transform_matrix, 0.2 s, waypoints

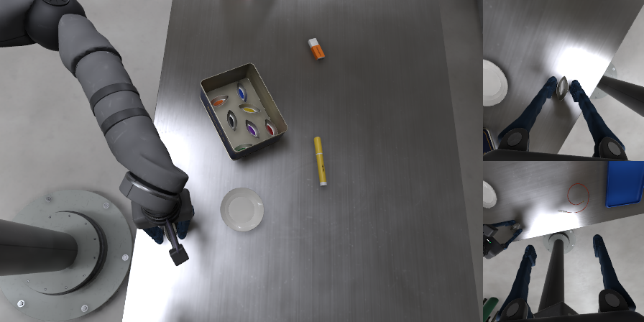R 332 -334 246, 0 0 -100, -46 -89 0, 124. L 455 -142 19, -3 -22 -97, -99 13 0, 31. Camera 478 -208 755, 23 22 -95, 93 -34 15
right matrix: 0.889 -0.458 -0.002 0.332 -0.458 -0.889 -0.002 -0.334 -0.001 0.002 -1.000 0.246; gripper: 0.124
left matrix: -0.130 -0.991 -0.033 0.455 -0.966 0.134 -0.223 -0.142 0.226 0.003 -0.974 0.019; gripper: 0.031

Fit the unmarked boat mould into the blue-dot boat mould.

left matrix: -0.130 -0.991 -0.033 0.455 -0.965 0.134 -0.223 -0.142 0.226 0.002 -0.974 0.019; gripper: 0.024
